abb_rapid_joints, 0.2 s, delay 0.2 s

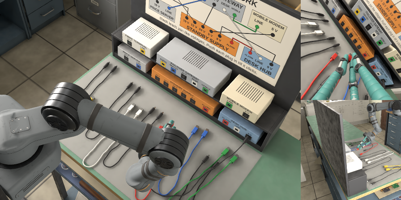R joints 31 38 93 114 77 88 -144, 537 -193 63, 90 28 -34, 32 10 94, 16. Torso joints 910. Base. Camera -137 -605 1257, 48 36 -80, 64 -77 4
MoveAbsJ [30.5,38.2,92.9,114.3,77.0,88.4,-144.0], vmax, fine, tool0;
g_MoveTo 16.2;
Set_torso [909.8];
Set_base [0.0,0.0,0.0];

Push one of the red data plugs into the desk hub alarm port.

MoveAbsJ [29.4,36.2,89.9,107.8,83.3,89.9,-134.0], vmax, fine, tool0;
g_MoveTo 0.0;
Set_base [0.0,-0.2,0.0];
